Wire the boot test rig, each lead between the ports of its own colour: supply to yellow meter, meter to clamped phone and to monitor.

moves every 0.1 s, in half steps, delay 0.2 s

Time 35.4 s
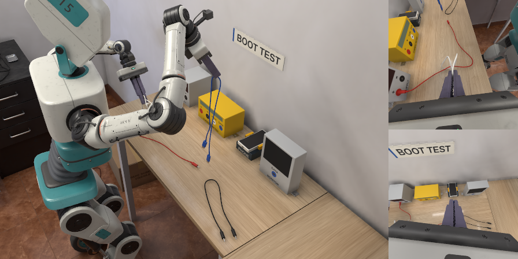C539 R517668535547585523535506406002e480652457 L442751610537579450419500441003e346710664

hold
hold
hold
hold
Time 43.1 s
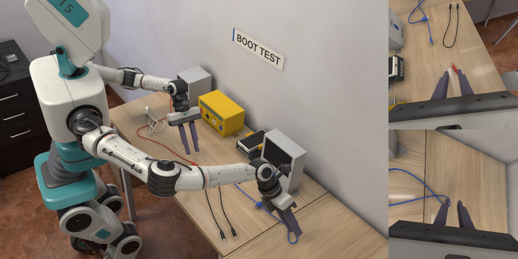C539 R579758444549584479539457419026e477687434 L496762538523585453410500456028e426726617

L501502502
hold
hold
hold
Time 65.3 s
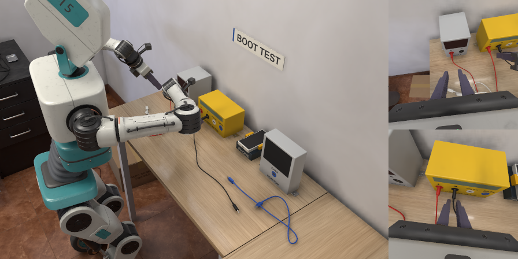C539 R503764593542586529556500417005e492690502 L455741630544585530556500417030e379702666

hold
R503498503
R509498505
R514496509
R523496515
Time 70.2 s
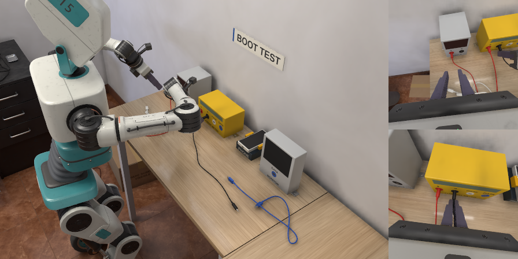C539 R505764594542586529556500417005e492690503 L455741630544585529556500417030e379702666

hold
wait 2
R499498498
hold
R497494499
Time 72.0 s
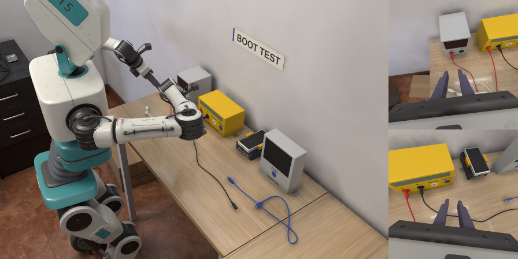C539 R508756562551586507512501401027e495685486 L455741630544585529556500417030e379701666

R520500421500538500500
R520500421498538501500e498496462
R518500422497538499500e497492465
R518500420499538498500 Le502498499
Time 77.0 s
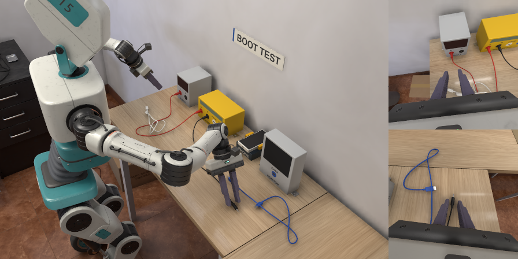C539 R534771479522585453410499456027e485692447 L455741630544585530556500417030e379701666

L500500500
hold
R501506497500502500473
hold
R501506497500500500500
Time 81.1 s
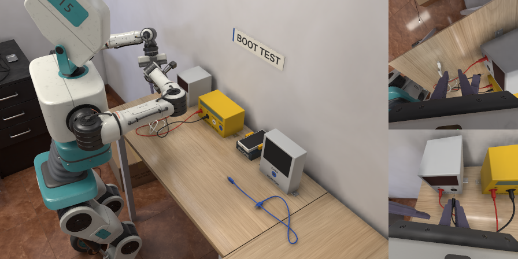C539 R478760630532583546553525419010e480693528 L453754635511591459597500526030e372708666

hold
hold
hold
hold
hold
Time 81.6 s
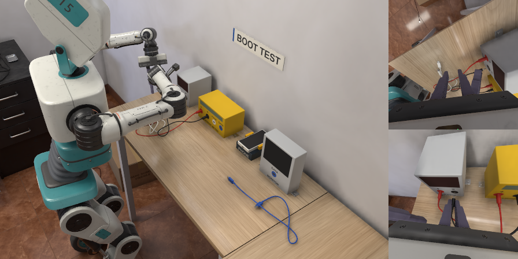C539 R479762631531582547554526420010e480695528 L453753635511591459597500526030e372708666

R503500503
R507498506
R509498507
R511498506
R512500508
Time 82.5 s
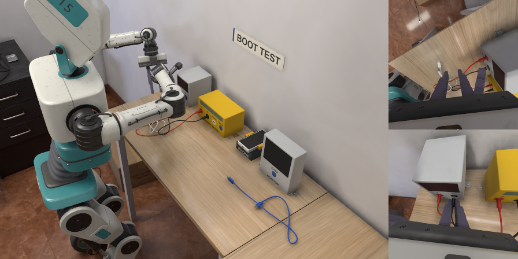C539 R483762634530583547554525420010e479695530 L453753635511591459597500526030e372708666

R537496522
R528496517
R516498507
R507498502
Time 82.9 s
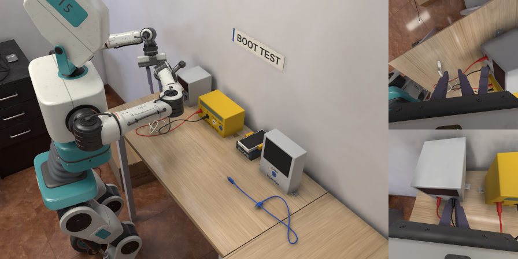C539 R484762635529584546554525420010e478695531 L452753634511591459597500526030e372708666

R499500496
R496500495
hold
hold
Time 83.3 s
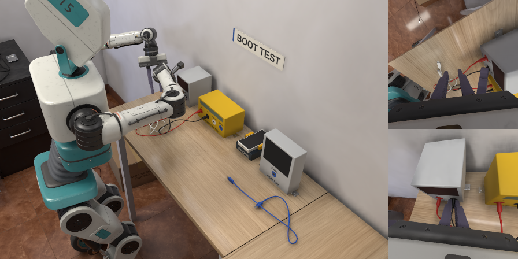C539 R484762635531582548554526420010e479695530 L453754635511591459597500526030e372708666

R497500497500500500520
hold
hold
hold
R499498498
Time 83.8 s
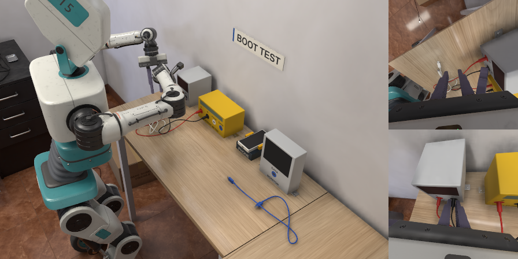C539 R483762634531582548554526420030e479695530 L453753635511591459597500526030e372708666

R494486491
R490474485498498501500
R480468478497492497500
R473470474495484493490
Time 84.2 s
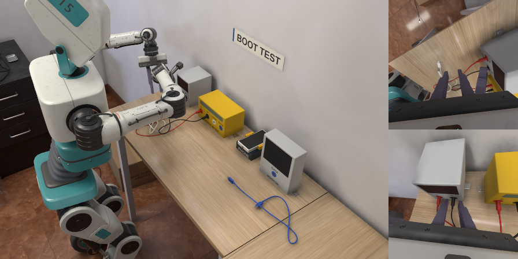C539 R483759633531582548554526420030e480693528 L453753635511591459597500526030e372708666

R467480476494476490500
R465492482490470487500
R466498484488466485500
R466500484488464485500e501478497
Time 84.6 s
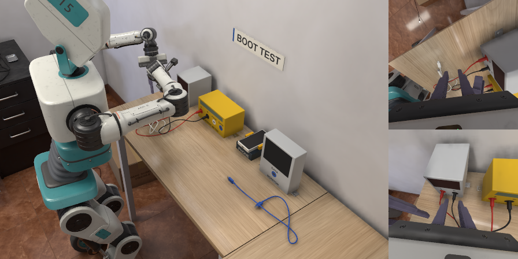C539 R477754628530582549566519428030e483689525 L453753635511591459597500526030e372708666

R466500484490466485500
R463500482490466487500
R464500484490466487500
R466500484490466485500
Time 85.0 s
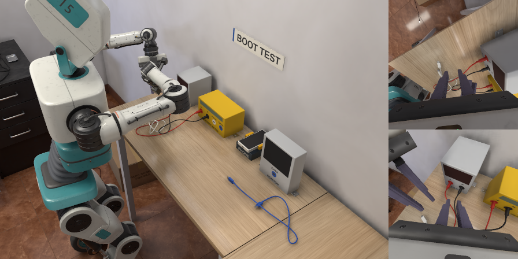C539 R469754625526583549584505447020e483685524 L453753635511591459597500526030e372709666

R466500484490466485500
R465500482488466485500
R465500482488466485500
R466500484490466485500
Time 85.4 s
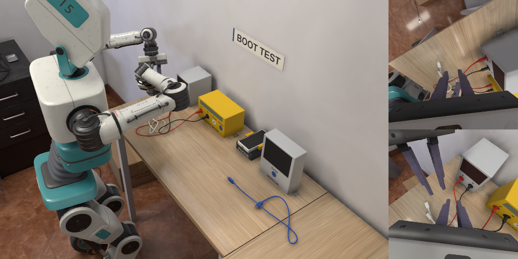C539 R461754621523584549595491470020e483682524 L453753635511591459597500526030e372709666

R464500484490466487500
R464500484490466487500
R465500482490464485500e492476507
R465500482488466485500
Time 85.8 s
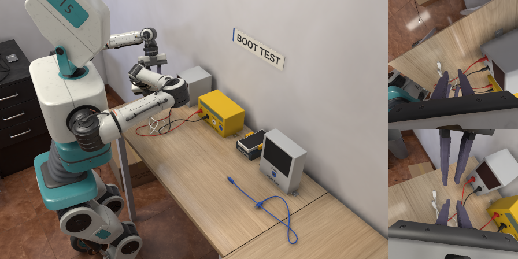C539 R453754617520585548598479497020e482678525 L453753635511591459597500526030e372709666

R467500481488466485500
R467502481490466485500
R466500484490466485500
R466500485490466487500
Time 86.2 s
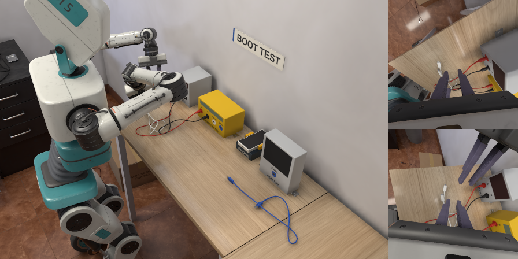C539 R446754613517587546592469524020e480674527 L453754635511591459597500526030e372708666

R472510490490468487500
R481522497491472488500
R490528506493480492500
R500528511496488495500
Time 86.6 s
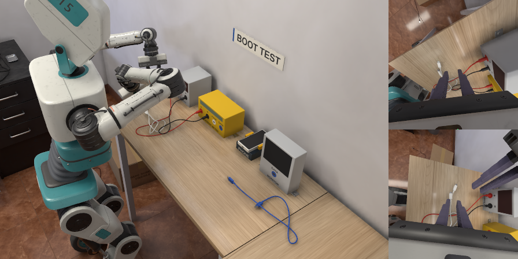C539 R439755610516588544579462548020e477672529 L453753635511591459597500526030e372708666

R501518508
hold
R500500500500500500500
hold
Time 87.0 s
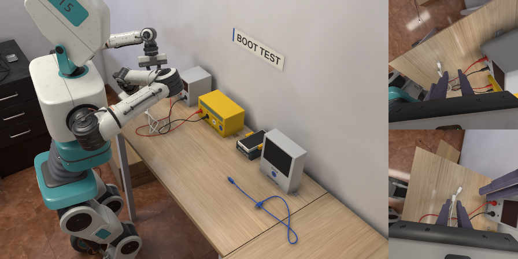C539 R439760612515589543574461555020e476674531 L453753635511591459597500526030e372708666

hold
R502512506503500501500
R505526513
R507538519503498501500
R506542521503498503500
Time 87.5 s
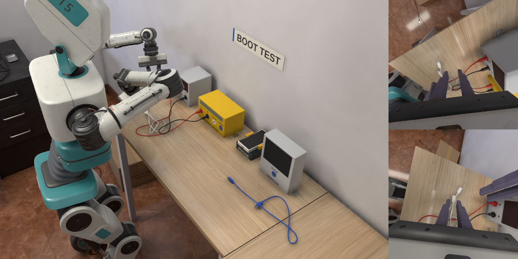C539 R439763613515589544574461555020e477676532 L453753635511591459597500526030e372708666

R504534516
R504520509
R501508504
R501502502
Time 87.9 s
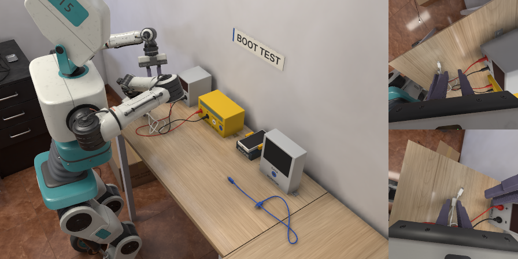C539 R441770617513588545574461555020e476681533 L453753635511591459597500526030e372708666

R501502502502500499480
hold
hold
hold
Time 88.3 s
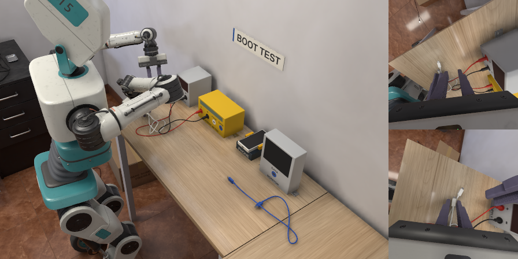C539 R441770617514588545574460555012e476682533 L453753635511591459597500526030e372708666

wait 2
R500494500
R504482499500502500500e499484498
R511460496501506502500e506470487
R524436490504514505500e515464473
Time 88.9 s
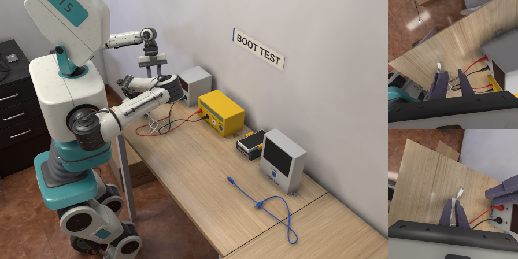C539 R441769617514588546574460554012e476680533 L453754635511591459597500526030e372708666

R538430483505522507500e518462465
R549442476505528507500
R552462475507532508500
R556484473507536508500
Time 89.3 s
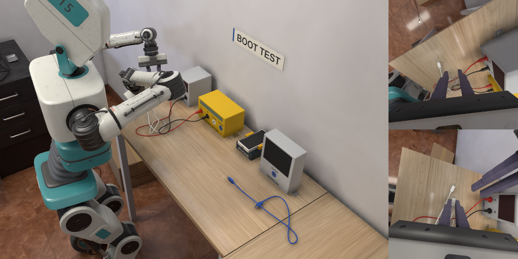C539 R447756614516587546581462544012e480673525 L453753635511591459597500526030e372708666

R560496472508538510500
R561502469508538510500
R559502470510536509500
R559502470509536507500
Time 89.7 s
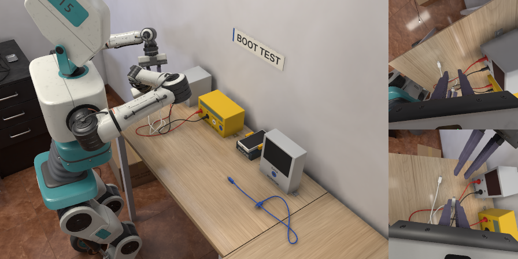C539 R460753608523586546592466517012e486673516 L453753635511591459597500526030e372708666

R559502470507536508500
R559500470508536510500
R559500470508538510500e512502465
R561502469508538510500
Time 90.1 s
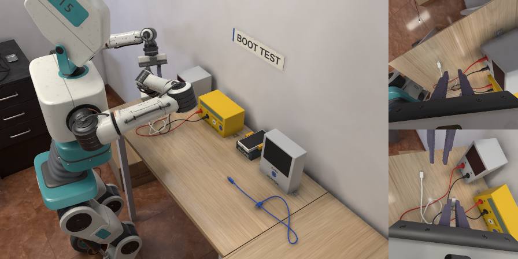C539 R472753601530584545595472490012e490676508 L453753635511591459597500526030e372708666

R559502470507536508500
R559502470507536508500
R559500470508538510500
R561500469510538509500
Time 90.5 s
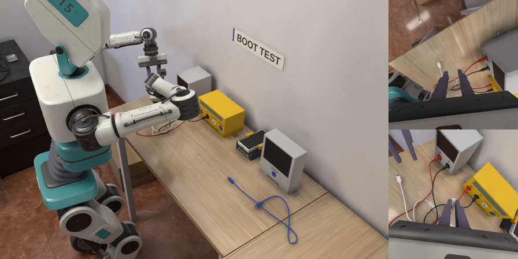C539 R485753595536584541590480462012e492677500 L453753635511591459597500526030e372708666

R558500468509536507500
R558502468507536508500
R557504471508536510500
R556510473508534510500e504508477
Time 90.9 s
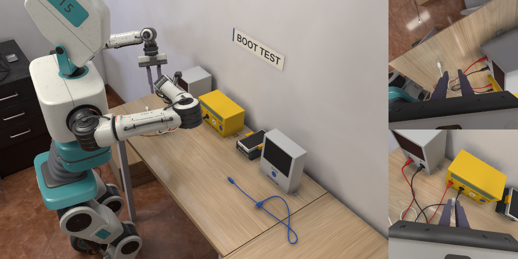C539 R498753588541584536577490437012e494680493 L453753635511591459597500526030e372708666

R549522483507530506500e503512490
R540536497506524504500e501524508
R526536507503514503500e500522515
R516522509501506502500
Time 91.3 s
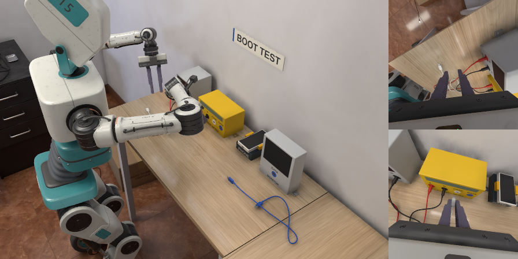C539 R510757583543585530560498420012e494684491 L453753635511591459597500526030e372708666

R509508507
hold
hold
R500500500
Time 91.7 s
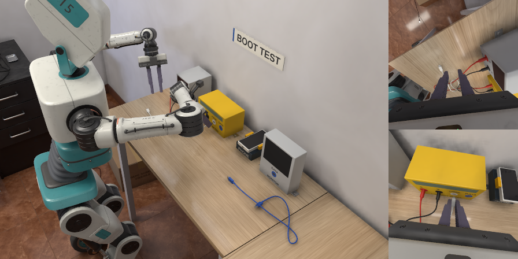C539 R513761585544585529556500417012e494685493 L453753635511591459597500526030e372709666

hold
hold
R503498501
R504498505
R507498508
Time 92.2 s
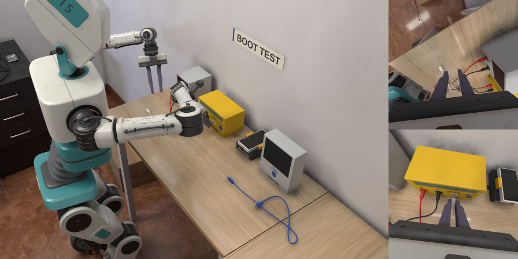C539 R513761585544585529556500417012e494685493 L453753635511591459597500526030e372709666

R512498508
R517498510
R520498513502500499500
R523498515
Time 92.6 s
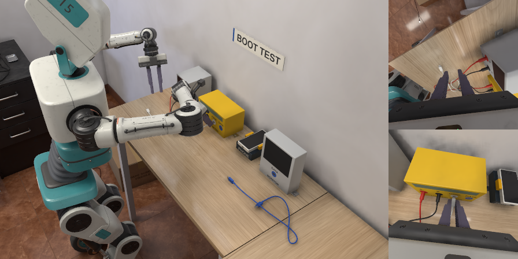C539 R515761586543585529556500417012e494685494 L453753635511591459597500526030e372709666

R526498516
R518498512
R511498506
R505500502
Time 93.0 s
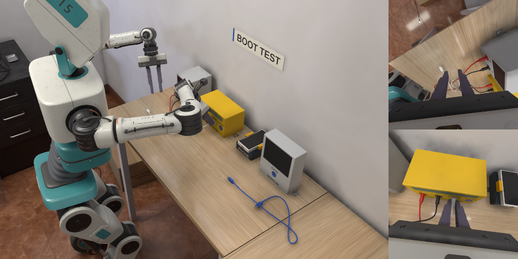C539 R516761587542586528556500417012e494686495 L452753634511591459597500526030e372709666

R499500498
R497500499
hold
hold
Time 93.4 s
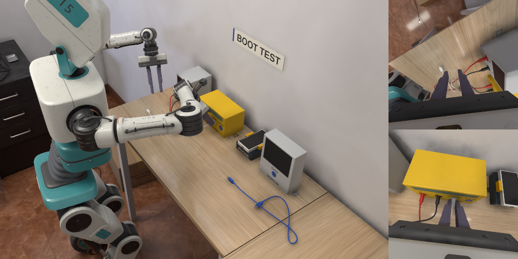C539 R516761587543585530556500417012e494686494 L453754635511591459597500526030e372709666

R497498499500500500518
hold
hold
hold
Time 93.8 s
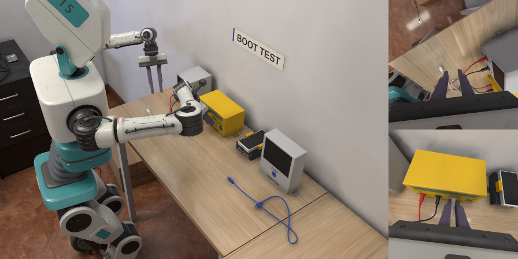C539 R516761587544585530556500417024e494686494 L453754635511591459597500526030e372709666

R499494496
R491482493
R478470494500494500500
R462466498500488500500
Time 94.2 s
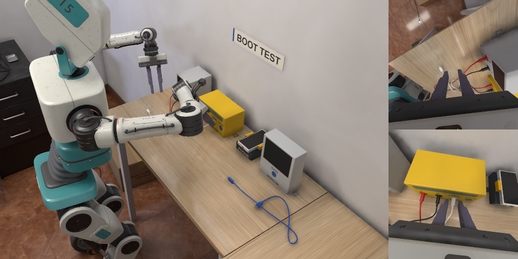C539 R514759586544585530556500417030e494685493 L453753635511591459597500526030e372709666

R450474509500478500500
R440488522500470500500e499488503
R436498529500464500500e498492507
R435504530498462501500
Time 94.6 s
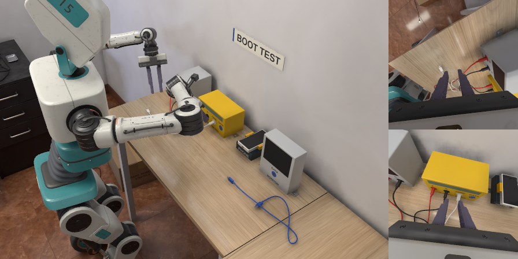C539 R504754588539585536568500427030e494682491 L453753635511591459597500526030e372708666

R435504530498462501500
R433502533501462502500
R435504530501462502500
R435504530500462500500
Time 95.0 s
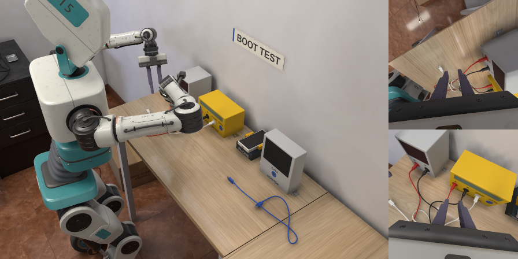C539 R490754595527585545586500449030e494682494 L453753635511591459597500526030e372708666

R432502529500462500500e497496519
R432502529500462500500
R436502528500462500500
R434502528501462502500
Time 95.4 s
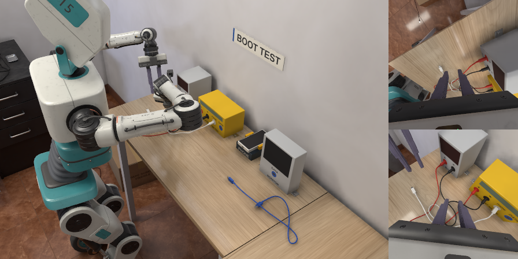C539 R475755601513585551597499476030e493682498 L453754635511591459597500526030e372709666

R434502528501464502500
R434502528500464500500
R436504528500462500500
R433504527501462502500
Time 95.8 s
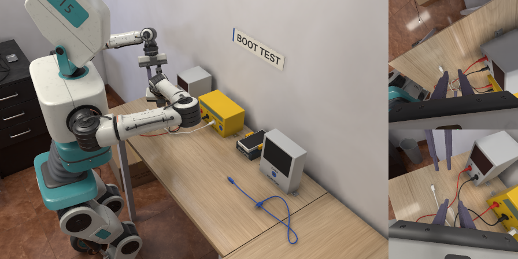C539 R461756607499585552600500503030e492683504 L453753635511591459597500526030e372709666

R438508527500464500500
R445516528500466500500
R459524527500472500500e486518536
R477528522500482500500e490518528
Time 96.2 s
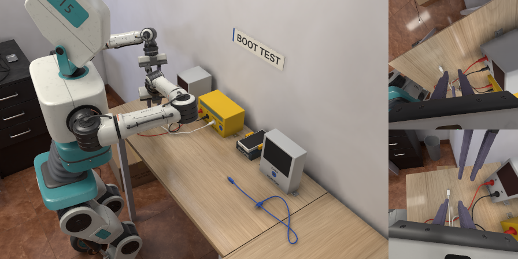C539 R448758613484585550595500530030e489687512 L453753635511591459597500526030e372709666

R488524513500492500500e493514516
hold
hold
hold
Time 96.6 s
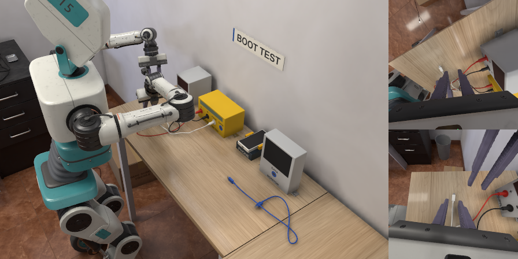C539 R444762617480585548592500538030e487689517 L453754635511591459597500526030e372708666

hold
R497512508
R493524516500498500500
R491536521
R492540523
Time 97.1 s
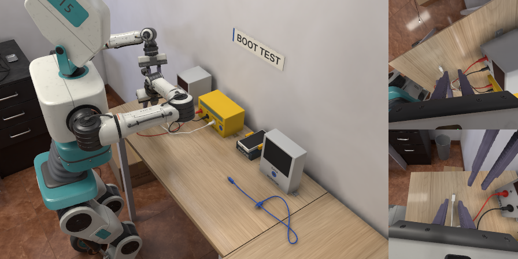C539 R444764618480585548592500538030e486691518 L453753635511591459597500526030e372708666

R492534518
R494520513
R498508505
R499504503500500500470
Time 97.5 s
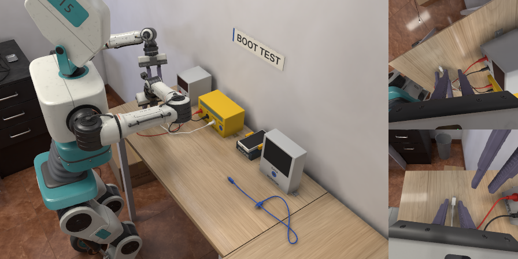C539 R442771622480585548592500539030e484695522 L453753635511591459597500526030e372708666

hold
hold
hold
hold
hold
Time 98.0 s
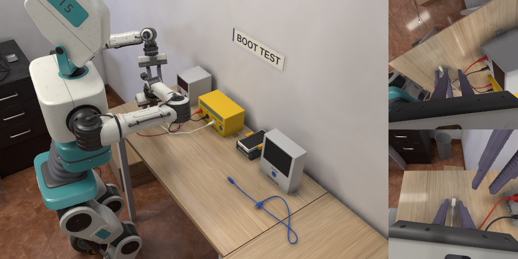C539 R442771622480585548592500539015e484696522 L453753635511591459597500526030e372708666

R500502500 L500500500
R502492499500502500500 L502496493500506496500
R505476496500504500500 L502490484503512490500
R518452486500510500500 L504484473505520485500
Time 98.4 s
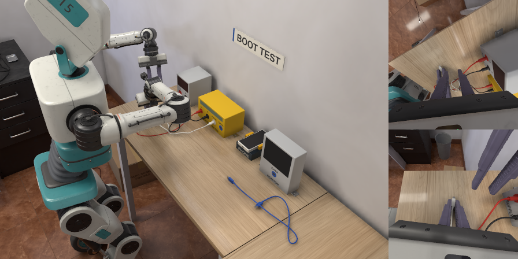C539 R442771622480585548592500539012e484695522 L453753634512591459597499524030e372708666

R533434474500516500500 L507480463507526480500
R548432464500522500500 L509476458508528477500
R558440456500526500500 L509476458508530477500
R569460445500530500500 L509476458508530476500
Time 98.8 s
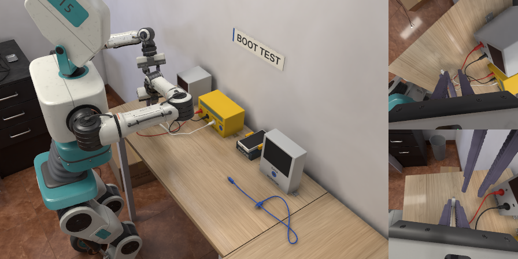C539 R449758617486585550596500528012e488687515 L454749627517591461599484507030e371708666

R576480437500532500500e523474427 L509476458506530476500
R582496431498532501500e520480419 L507476458506530478500
R585502428498532501500 L506476457508530477500
R587502427500534500500 L508476456508528476500
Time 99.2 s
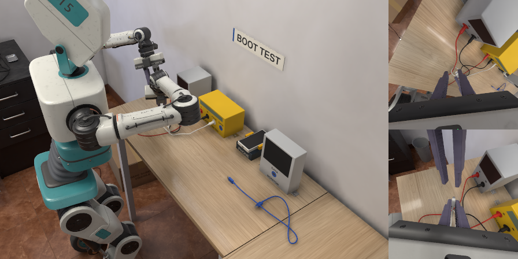C539 R465753604498585553600500505012e493681499 L456744618524589462593468483030e372708666

R587500427500534500500 L509472458506528476500
R587504427498532501500 L506474457506530478500
R587504427498532501500e497496428 L506476457508530477500
R586502425499534498500e494494429 L507476458508530476500
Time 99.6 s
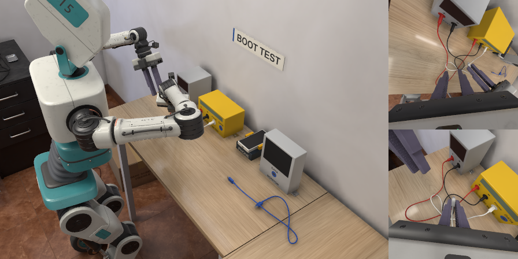C539 R484753588510585552598500480012e494681481 L457738608531586461580454462030e374709666

R586500425499534498500e491498433 L509474458506530476500
R586502425498534501500e488502438 L508476456506530478500
R587502427500532500500e486502443 L508474456508530477500
R586502425499532498500 L506474457508528476500
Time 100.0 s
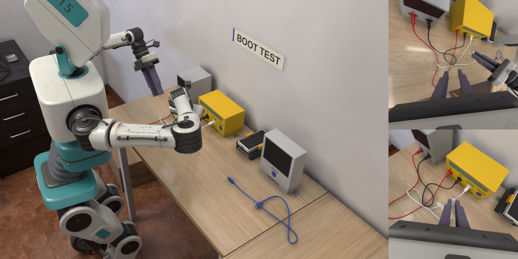C539 R503753571523585547590501456012e492681466 L459733599537583458560444443030e377709665

R586502423499534498500 L506474457508528476500
R586502423498534501500 L506476457506530478500
R586502425498534501500 L506474455506530478500
R582508431500532500500e489500477 L506474455508530477500
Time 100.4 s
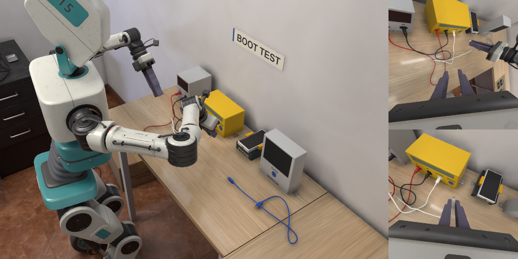C539 R521754555534585540576500435012e489682454 L461727589542578454535439428030e382709664

R574516443499530498500 L506474457508530476500e523498493
R558528466499524498500 L506476457506528476500
R541536490499518498500 L505476459506528478500
R526530505499510498500 L502482467506522483500
